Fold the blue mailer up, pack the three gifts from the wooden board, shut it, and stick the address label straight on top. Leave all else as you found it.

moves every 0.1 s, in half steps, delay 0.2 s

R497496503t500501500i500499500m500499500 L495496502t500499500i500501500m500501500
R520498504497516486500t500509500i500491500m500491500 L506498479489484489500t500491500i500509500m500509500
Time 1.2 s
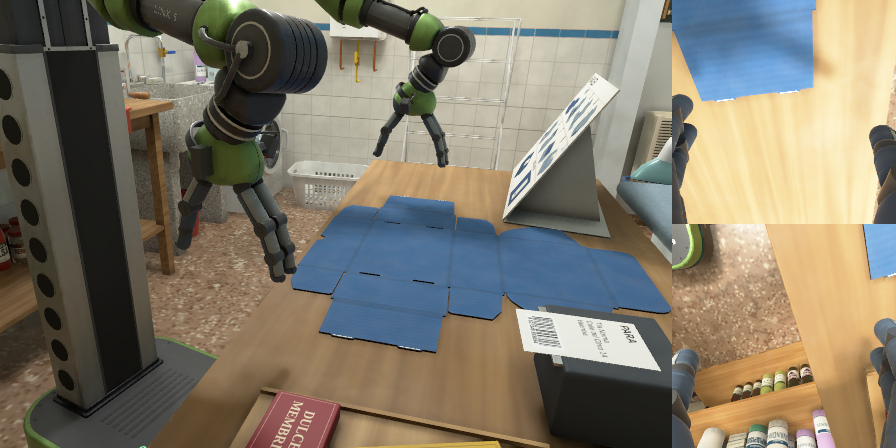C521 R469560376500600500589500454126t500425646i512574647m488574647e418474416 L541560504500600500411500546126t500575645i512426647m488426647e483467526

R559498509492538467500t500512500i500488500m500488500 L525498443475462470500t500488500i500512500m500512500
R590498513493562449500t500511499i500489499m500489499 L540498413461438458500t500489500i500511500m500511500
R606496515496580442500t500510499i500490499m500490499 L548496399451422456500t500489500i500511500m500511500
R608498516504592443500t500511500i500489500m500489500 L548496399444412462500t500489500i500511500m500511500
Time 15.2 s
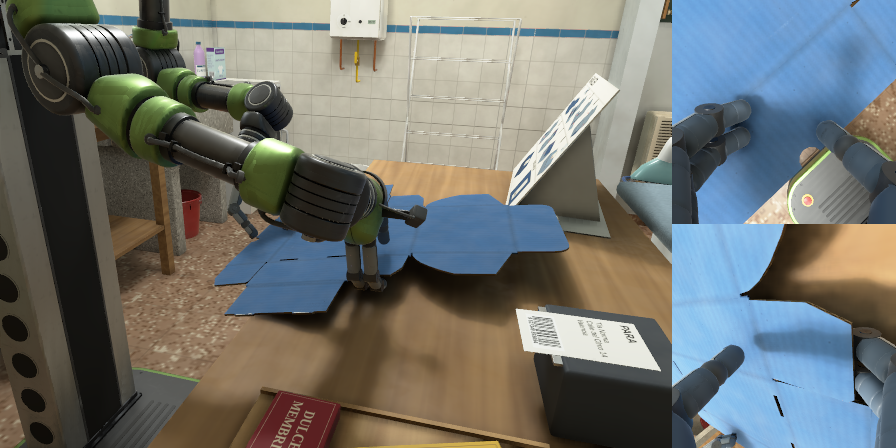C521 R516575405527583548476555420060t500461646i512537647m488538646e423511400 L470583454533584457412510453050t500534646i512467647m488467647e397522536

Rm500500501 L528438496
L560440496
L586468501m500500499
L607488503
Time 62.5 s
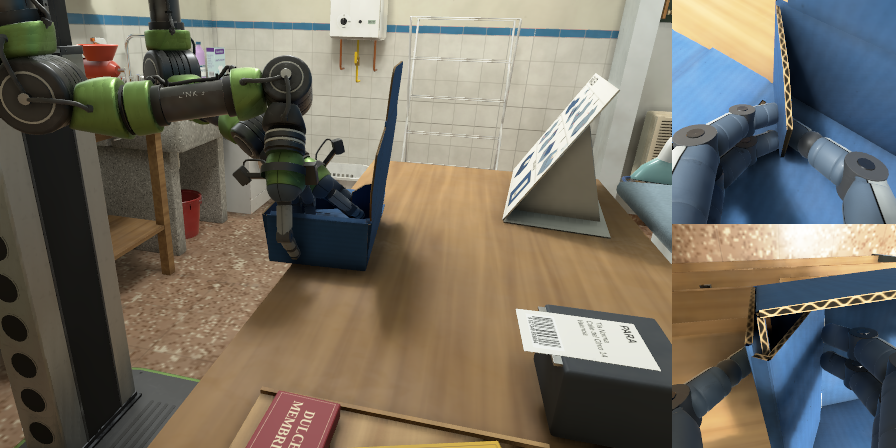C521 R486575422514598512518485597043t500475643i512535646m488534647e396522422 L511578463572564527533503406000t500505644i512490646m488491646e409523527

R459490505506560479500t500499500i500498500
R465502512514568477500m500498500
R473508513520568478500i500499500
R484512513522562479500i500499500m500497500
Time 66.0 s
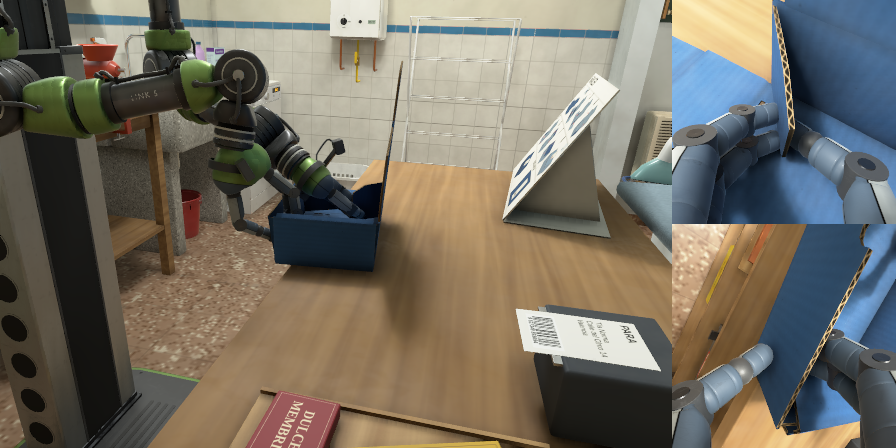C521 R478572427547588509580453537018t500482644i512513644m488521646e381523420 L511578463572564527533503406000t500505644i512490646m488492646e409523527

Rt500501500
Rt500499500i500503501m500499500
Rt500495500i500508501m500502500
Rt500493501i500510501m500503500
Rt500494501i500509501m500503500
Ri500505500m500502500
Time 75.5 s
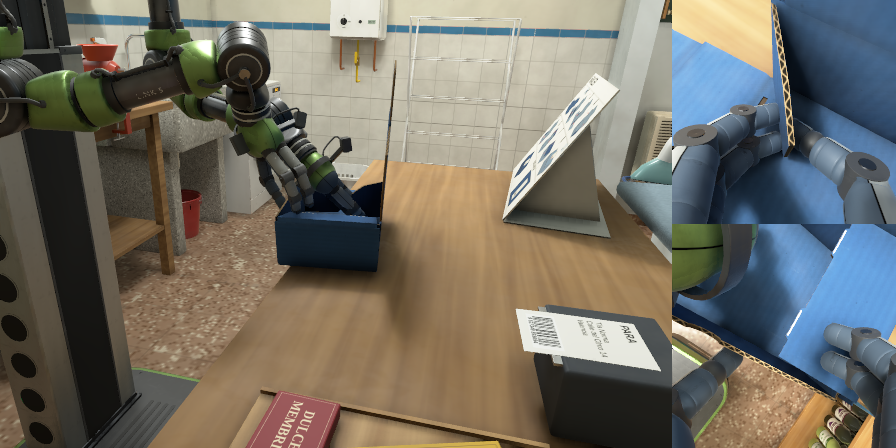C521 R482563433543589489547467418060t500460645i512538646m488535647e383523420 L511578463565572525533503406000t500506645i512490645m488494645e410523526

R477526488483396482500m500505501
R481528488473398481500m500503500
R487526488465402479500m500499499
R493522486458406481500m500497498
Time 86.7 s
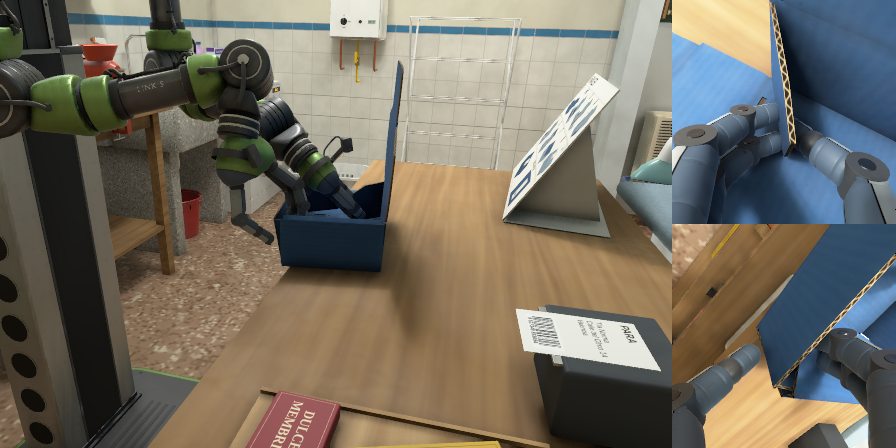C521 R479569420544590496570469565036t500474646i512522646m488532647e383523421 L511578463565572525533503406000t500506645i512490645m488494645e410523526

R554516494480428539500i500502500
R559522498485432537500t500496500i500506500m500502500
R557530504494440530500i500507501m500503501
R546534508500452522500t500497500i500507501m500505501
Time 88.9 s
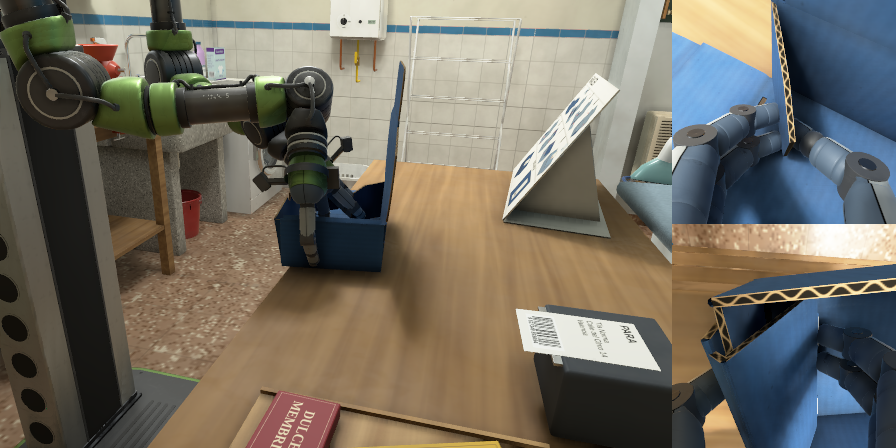C521 R493579419510600499510500600036t500477643i512531646m488530646e404520424 L511578463565572525534503406000t500506645i512490646m488493645e410523526

Lt500503500i500497500m500498500
Lt500503500i500496500m500497500
Lt500508500i500494500m500492501
Li500497500
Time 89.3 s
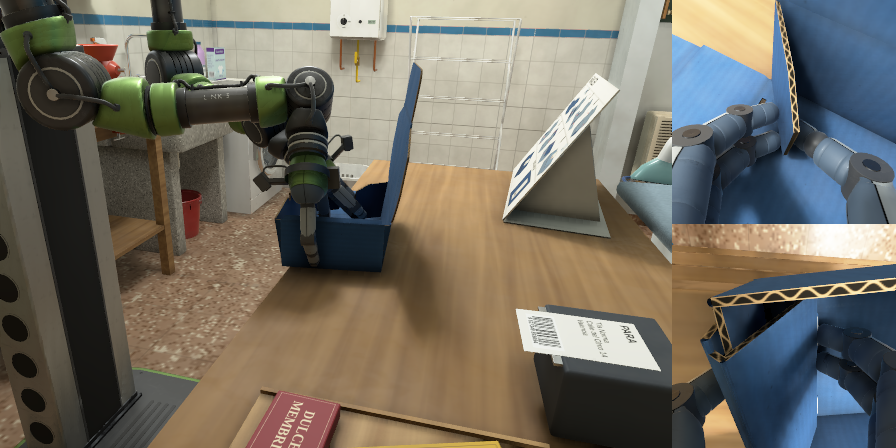C521 R493579419510600499510500600036t500477643i512531646m488530646e404520424 L511578463565572525533503406004t500510645i512487646m488491645e410523526

hold
Li500500501
L498492499
L495458502494498500500
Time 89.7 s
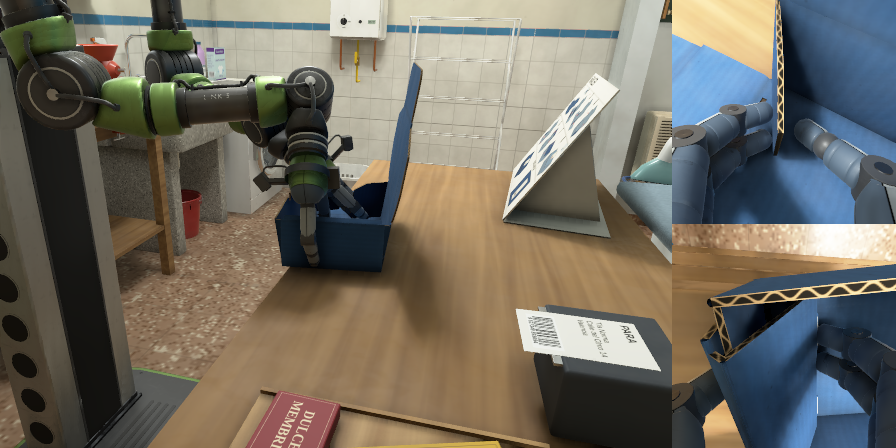C521 R493579419510600499510500600036t500477643i512531646m488530646e404520424 L511578463565572525533503406016t500517645i512483646m488484646e410523526

L494424504482494501500
L493414508459484511500m500500501
L494422509437476522500
L496434516423470535500
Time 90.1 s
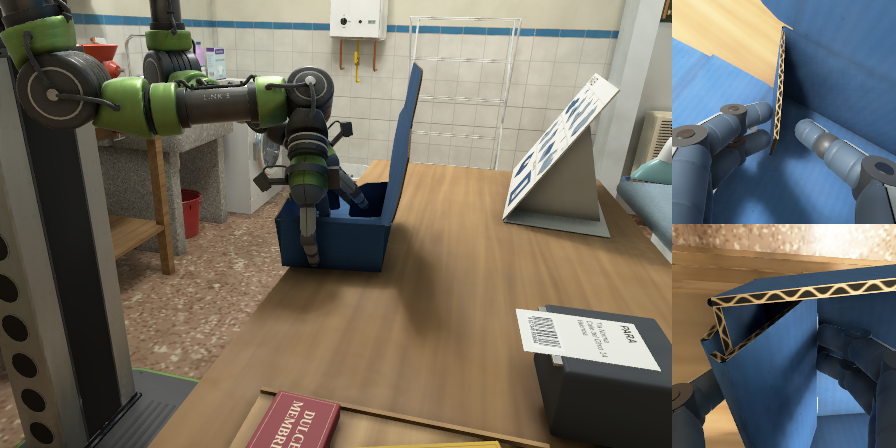C521 R493579419510600499510500600036t500477643i512531646m488530646e404520424 L511570463564574522535497407017t500517645i512483647m488483646e408523528

L495440522420468543500m500501500
L494452536420466547500
L491464548422466553500t500505501i500496500m500496500
L491480559424466553500t500513501i500488500m500488500
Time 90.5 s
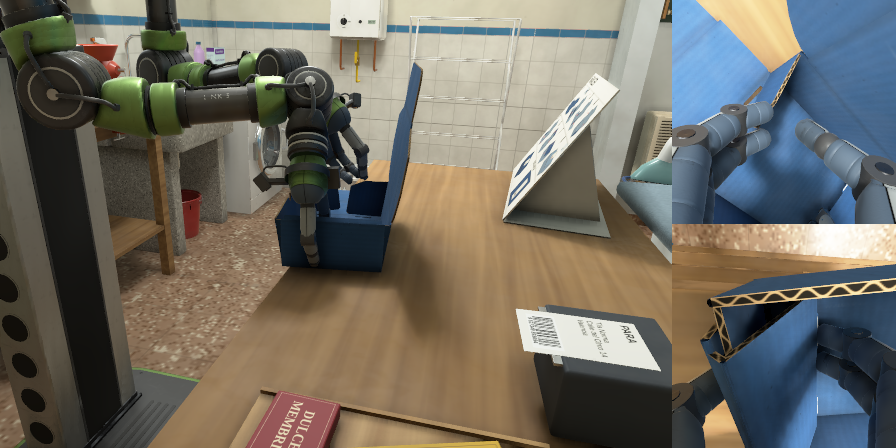C521 R493579419510600499510500600036t500477643i512531646m488530646e404520424 L510558466544590493556467423017t500517645i512483647m488483647e404523530

L490490563425466556500t500520501i500480500m500480500
L489502565425468556500t500525500i500475500m500475500
L488510560423470555500t500527499i500473499m500473499
L489524547423472557500t500527499i500472499m500472499
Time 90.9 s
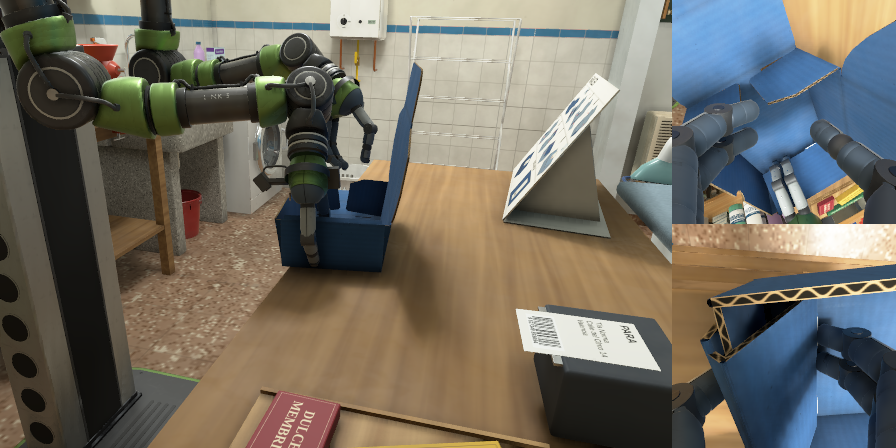C521 R493579419510600499510500600036t500477643i512531646m488530646e404520424 L508555475518589457581462456046t500532646i512469647m488469647e401523530

L490538530425478558500t500527499i500476500m500477500
Rt500519494i500478494 L492550510431484558500t500518500i500482500m500482500
L495556496439490553500i500489500m500489500
L497540492460496535500t500506500i500492500m500492500
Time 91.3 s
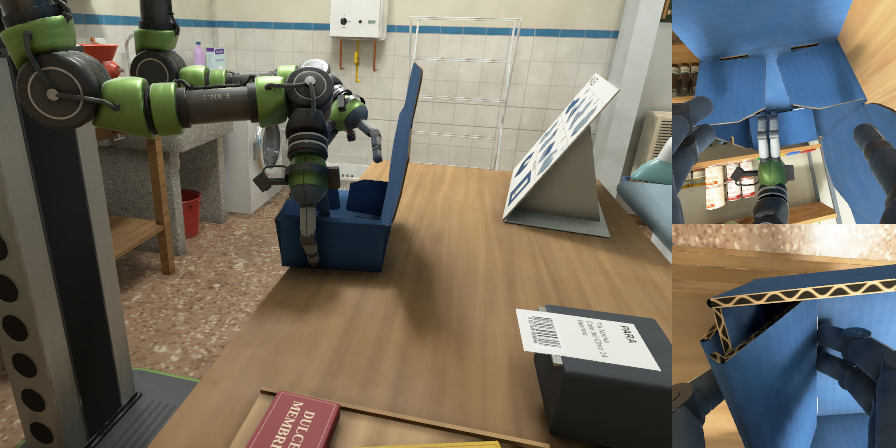C521 R493579419510599499510500600036t500477643i512531646m488530646e404520424 L505559482500562422597481484113t500567646i512437647m488437647e402523527

L498520495
Li500498500m500498500
hold
hold
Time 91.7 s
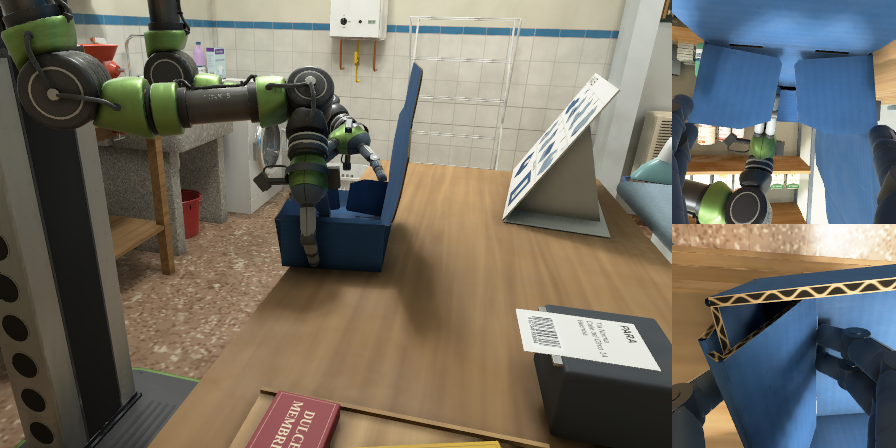C521 R493579419510600499510500600036t500476644i512530646m488529646e404520424 L505565481491542409599498489126t500575646i512426647m488426647e408523527

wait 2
L496500498
L497502497
hold
L498500499
hold
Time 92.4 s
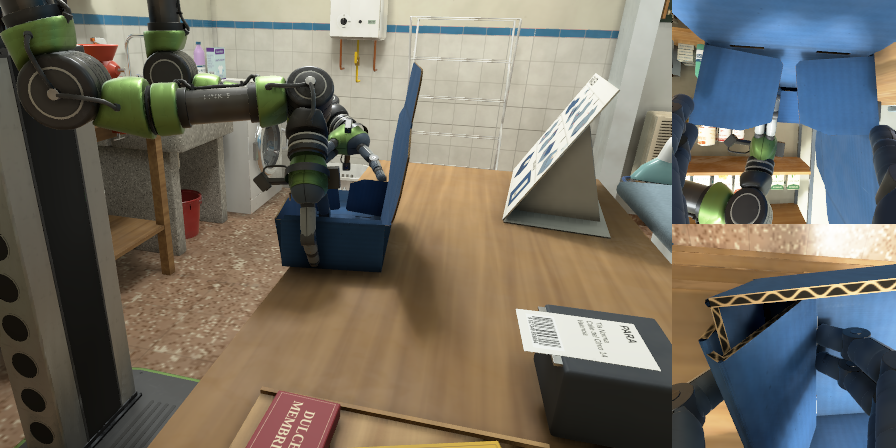C521 R493579419510600499510500600036t500476644i512530646m488529646e404520424 L505566481491542410599498489126t500575646i512426647m488427647e408523527

hold
Lt500501499i500498499m500498499
Lt500509495i500491495m500490495
Lt500519489i500481489m500481489
Lt500524484i500476484m500476484
Lt500519486i500480486m500480486
hold
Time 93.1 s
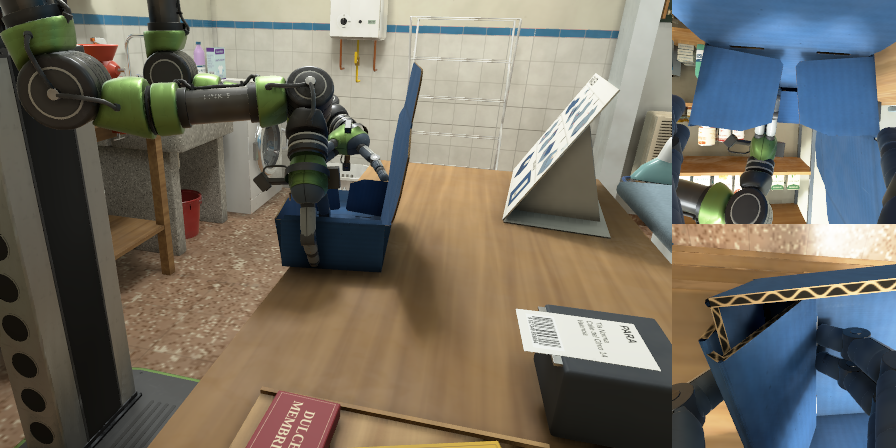C521 R493579419510600499510500600036t500476644i512530646m488529646e404520424 L505566481491542410599498489126t500584641i512418643m488418643e408523527

hold
hold
Ri500479494m500479493 Li500499499
Rt500514497i500484496m500484495 L496506483
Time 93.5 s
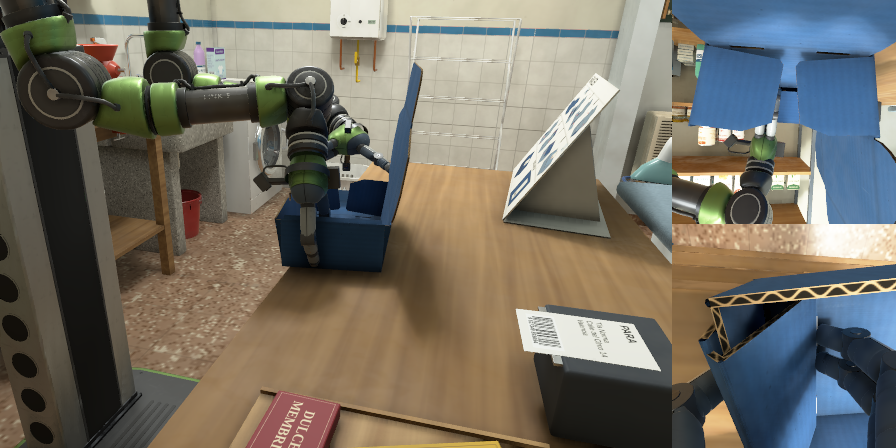C521 R493579419510600499510500600036t500476644i512530646m488529646e404520424 L505566481491542410599498489126t500603627i512399629m488398629e408523527

Rt500510498i500487497m500487496 L495520455
Rt500508499i500489498m500489497 L491530438502498501500
Rt500507499i500491498m500491497 L492528441
Rt500506499i500492498m500492498 L493518458
Rt500506499i500493498 L496508479
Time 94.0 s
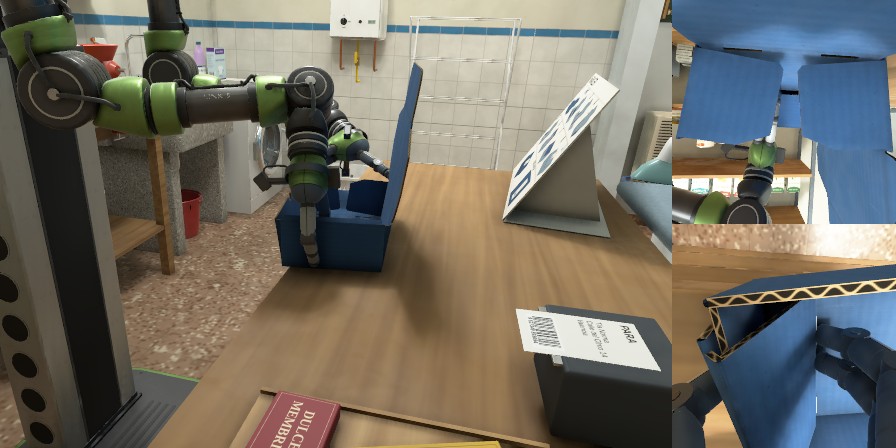C521 R493578419510599499510500600037t500475644i512530646m488529646e404520424 L504568475491542410599498489126t500603627i512399629m488398629e408523527

Rt500505499i500493499m500493499 L497502492
R498502499
Rt500505499i500494499m500494499
hold
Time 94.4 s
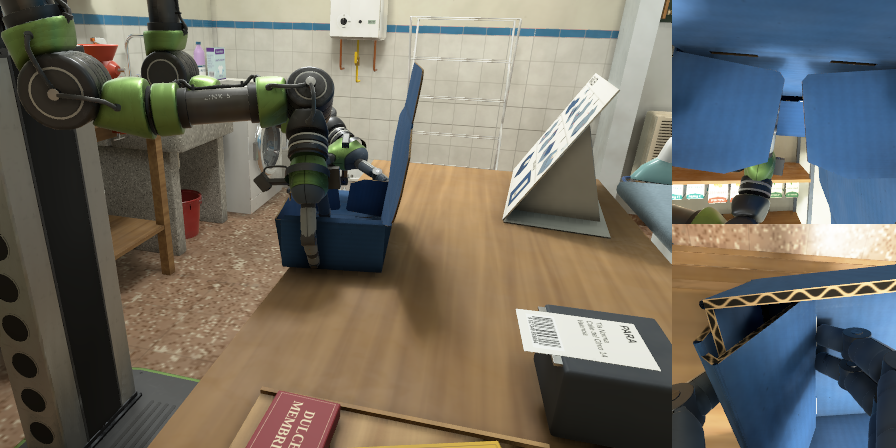C521 R493579419510599499510500600038t500474645i512530646m488529646e404520424 L503571470492543410599498490126t500603627i512399629m488398629e407523527

Rt500504499
hold
Rm500495499 L498498499
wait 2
Ri500495499 Lt500495503i500506503m500505503
hold
Lt500499500i500506503m500505503
L498498499t500503498i500505504m500505503
Li500506504m500505503
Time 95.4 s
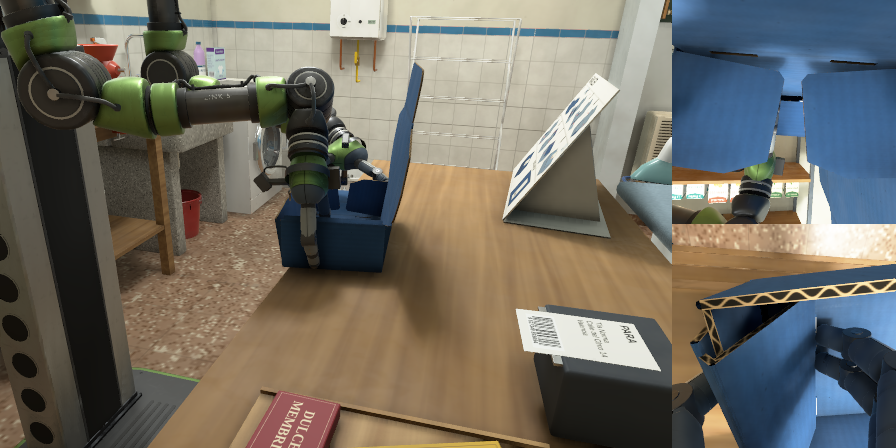C521 R493579419510599499510500600039t500474645i512530646m488529646e404520424 L503571470492543410600498490126t500600629i512405633m488402631e407523527

Lm500505503
Li500506504m500499500
Li500505504m500498499
Li500502501
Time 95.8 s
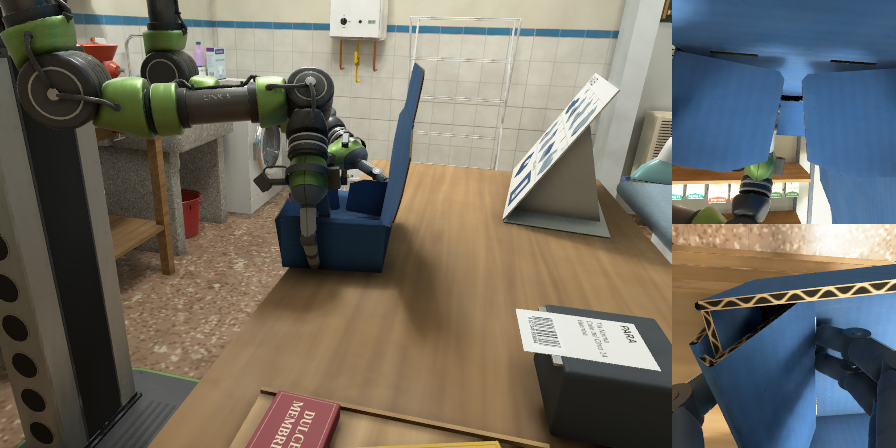C521 R493579419510599499510500600039t500473645i512530646m488529646e404520424 L503571470492543410599498490126t500603627i512411637m488406634e407523527

Lt500493506i500506503m500507504
Lt500485511i500513506m500514508
Lt500479514i500519508m500519510
L500498500t500482511i500519507m500515507
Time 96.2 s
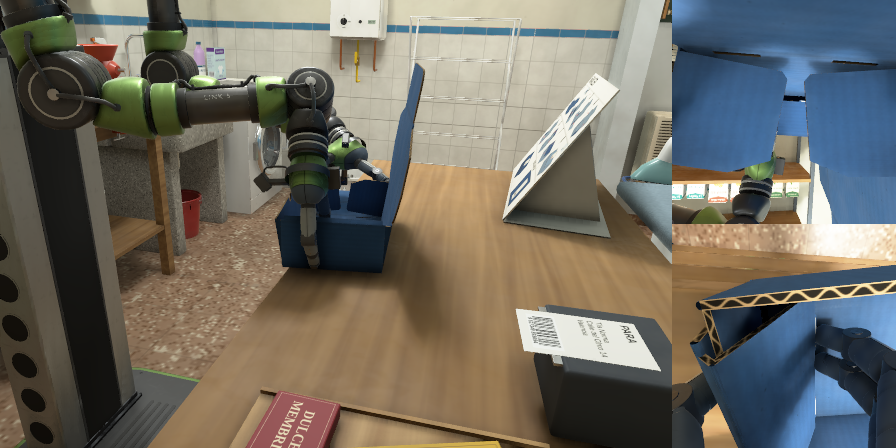C521 R493579419510599499510500600039t500473645i512530646m488529646e404520424 L503571470492543410599498490126t500602628i512414639m488406634e407523527

L501498503t500482509i500520507m500515506
L503498503i500520507
Lt500476510i500524509m500518508
Rm500498500 Lt500468512i500526506m500525510
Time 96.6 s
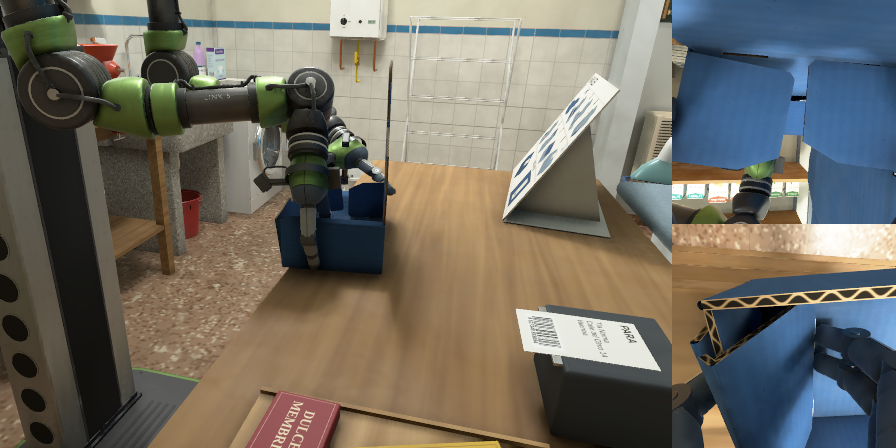C521 R493579419510599499510500599039t500473645i512530646m488528646e404520424 L504571471492543410599498490126t500593634i512421642m488416639e408523527

Lt500464510i500529500m500529506
Lt500471506i500524498m500525502
Lt500480502i500517497m500517499
Lt500485497i500513497m500513497
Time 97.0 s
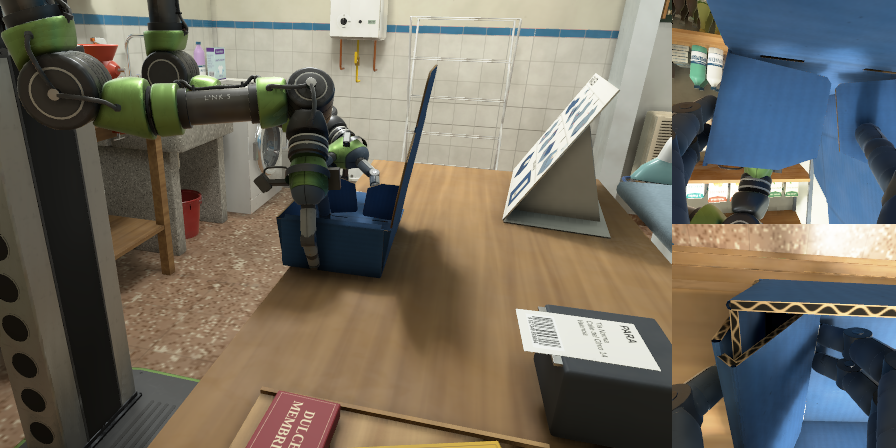C521 R493579419510599499510500599040t500472645i512532646m488527646e404520424 L504571471492543410599498490095t500558649i512449650m488443650e408523527

Lt500485496i500515497m500514497
Ri500492499 Lt500484495i500517496m500516497
Lt500481495i500521496m500520497
Lt500479494i500524495m500523496
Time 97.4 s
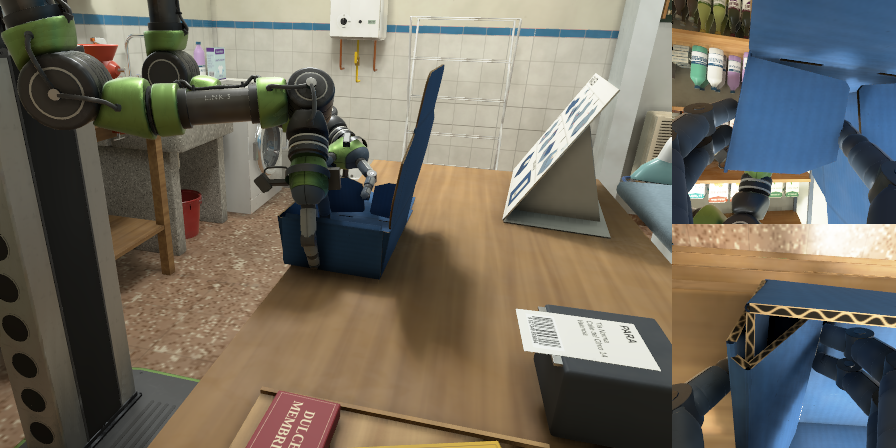C521 R493579419510599499510500599040t500473645i512533646m488528646e404520424 L504571471492543410599498490070t500544649i512459647m488455648e408523527

Lt500478495i500524495m500523496
hold
L500496500498498499500
L499496502
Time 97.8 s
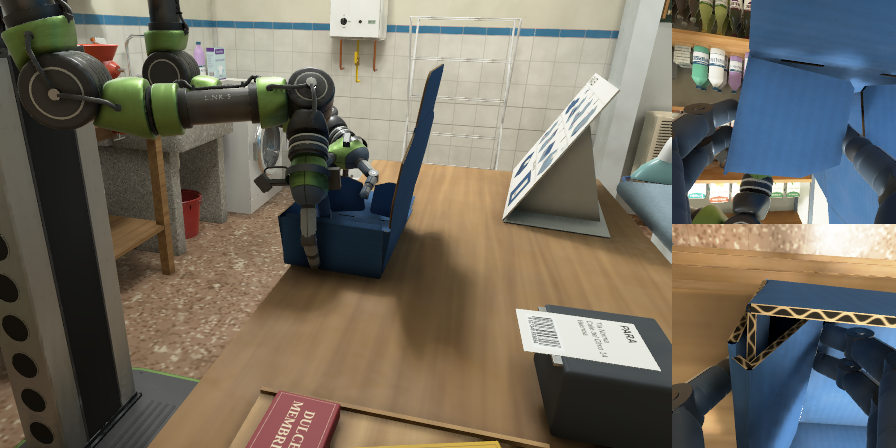C521 R493579419510599499510500599040t500474645i512533646m488528646e404520424 L504571471491543410599498489068t500543645i512460647m488456647e408523527

R489500500500502500500 L492496503
R482500501500506500500 L483498506500494500500
R471500503500512500500 L467498508t500482498i500524495
R465500505500516500500 L457498510500492500500
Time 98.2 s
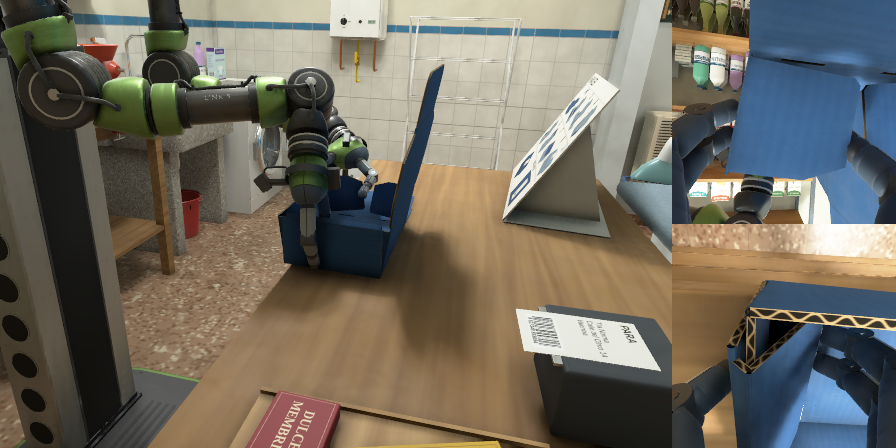C521 R493579419510599499511500599039t500474645i512533646m488528646e404520424 L503570471491542410599498489066t500541645i512461646m488456647e408523527

R464500505500518500500 L455498510500492500500
R468500504500516500500 L461498510498492499500
R475500503500512500500 L471498508
R484500502500510500500m500495499 L483498506498494499500
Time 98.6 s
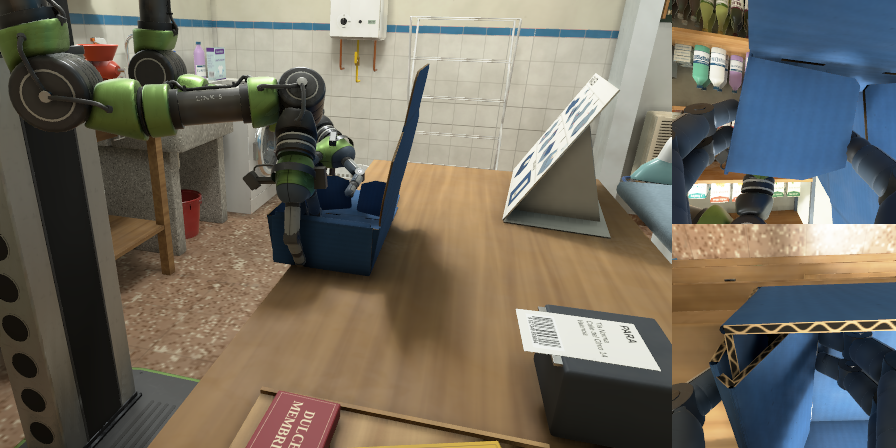C521 R487579420510599498520500598039t500475645i512531646m488529646e401521424 L496571472493543410600498492065t500541645i512461646m488457647e400523528

L490498504
hold
hold
hold
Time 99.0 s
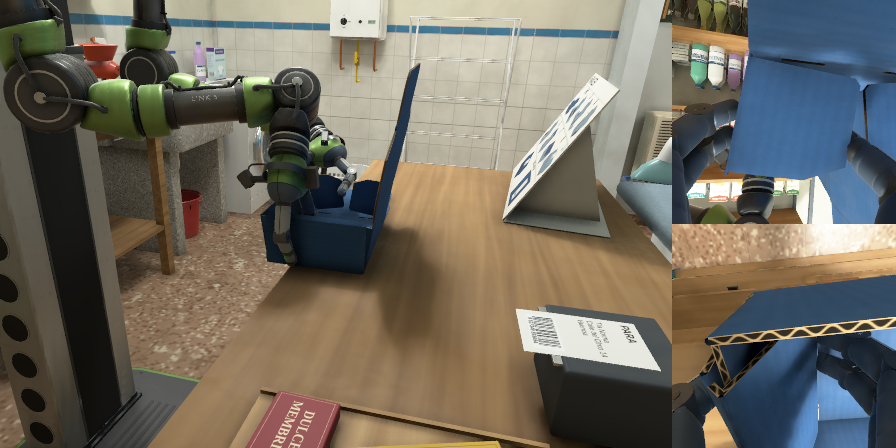C521 R485579421510599497526500597038t500475645i512531646m488530646e399521424 L493570473495542410600498494065t500541645i512461646m488457647e396522528

Rt500506498i500492498m500492498 Lt500488499i500517497m500516498
Rt500515495i500485496m500486496 Lt500496500i500505500m500505500
Rt500522492i500479494m500480494 Lt500501500i500499500m500499500
R496498498m500480494 Lt500502500i500498500m500498500
Rt500522492i500480495m500480494 Lt500503500i500497500m500497500
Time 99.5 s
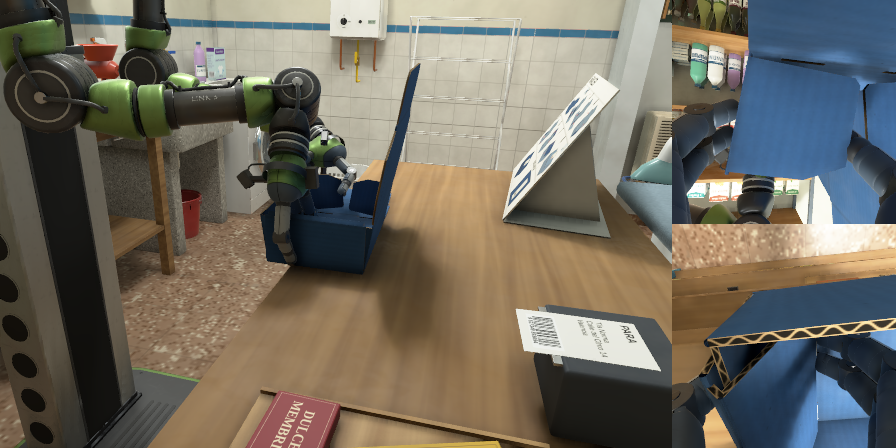C521 R485579421510599497526500597036t500476644i512529645m488528646e399521424 L493570473495542409600498494068t500542645i512460647m488456647e396522528

Lt500504500i500496500m500496500
Lt500512500i500488500m500489500
Lt500509500i500490500m500492499
Lm500497499
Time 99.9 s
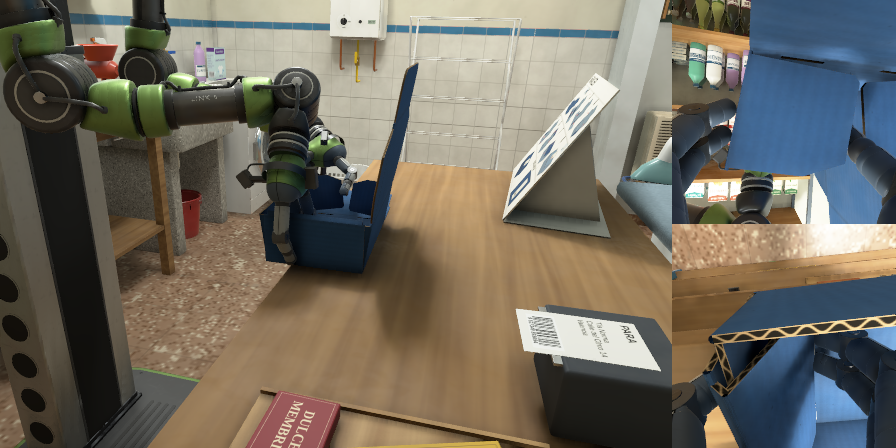C521 R485579420510599497526500597033t500477644i512528645m488527646e399521424 L493570473496542409600498495076t500546645i512456647m488452647e395522528

hold
L500498506
L508490527t500501501
R497498501500498500500 L520484547500504500500t500505500i500495500m500496500
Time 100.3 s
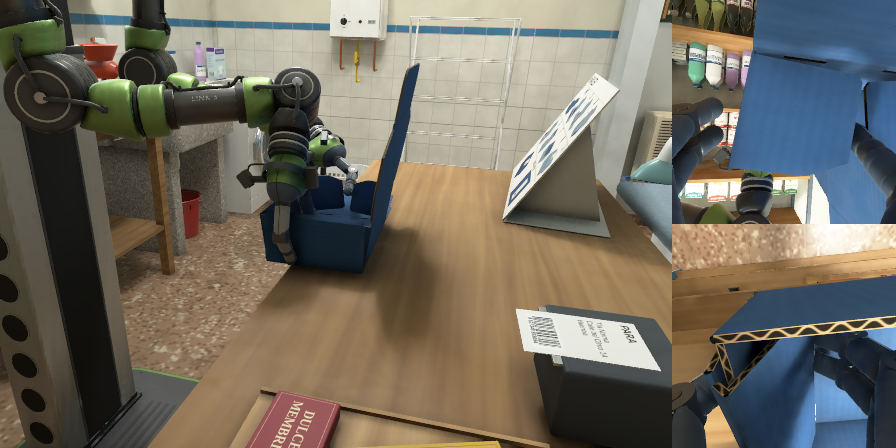C521 R485579420510599497526500597033t500477644i512528645m488527646e399521424 L493570473496542409600498495090t500554645i512447647m488447647e395522528

R497494501498496499500 L530478543500514500500t500514500i500487500m500488500
R499490502498494499500 L537478526500528500500t500518499i500486500m500486500
L539478511500536500500t500517499
R500494500500496500500 L541480506501536498500i500497500m500497500
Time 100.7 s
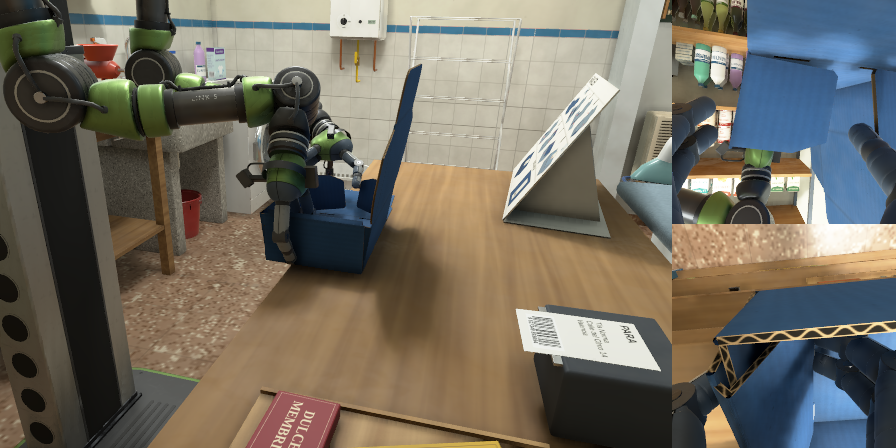C521 R485579421510599497525501597033t500477644i512528645m488527646e399521424 L497568479492542410600498490106t500562646i512439647m488439647e399523527

L543488496503524499500t500513496i500491499m500491499
L541496484t500519490i500484494m500484494
L526500485t500527482i500477488m500477488
L513498490500500500500t500532473i500473484m500473484
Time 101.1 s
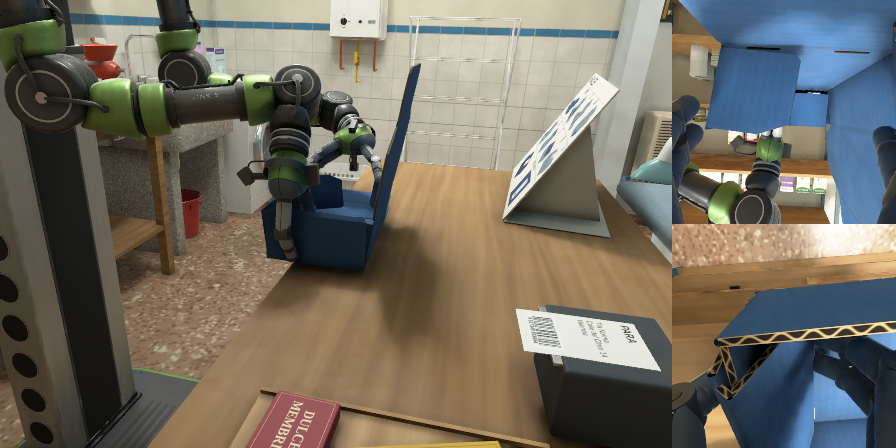C521 R485578421509600496523501597033t500477644i512528645m488527646e399521424 L504565480475542413596498472126t500580643i512428646m488428646e415523528

R496500500501498498500 Lt500527473i500479487m500479487
Lt500509490
Lt500495506
R498498499 Lt500493507m500499499
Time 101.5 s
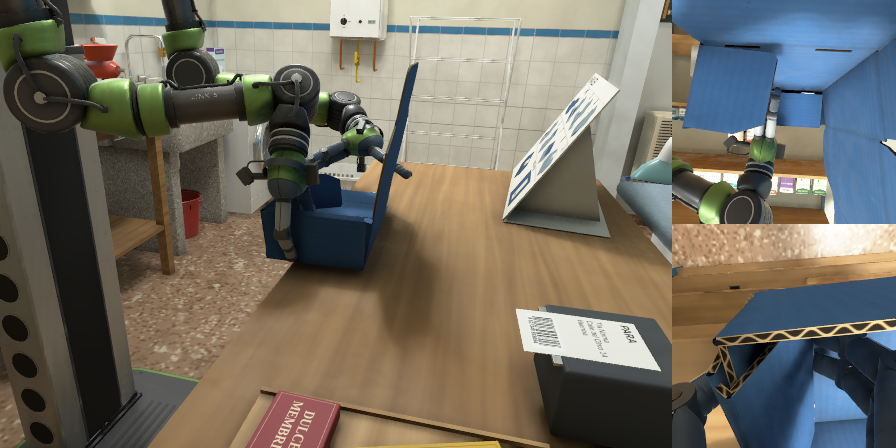C521 R485578421510599497523501597033t500477644i512528645m488527646e399521424 L507565478475542413596498471126t500611619i512399631m488399630e420522528

hold
hold
Lt500499501
R496496498
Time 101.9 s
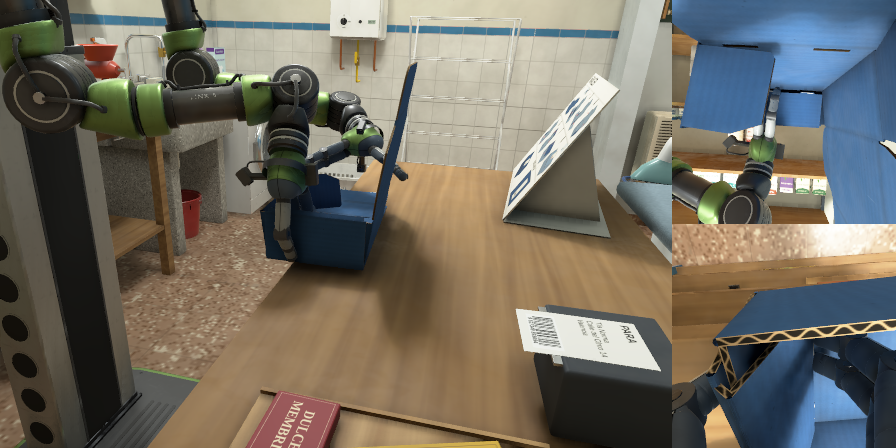C521 R485578421510599497523501597033t500477644i512528645m488527646e398521424 L507565478475542413596498471126t500604626i512398629m488398629e420522528

R494494500
R494494500
hold
hold
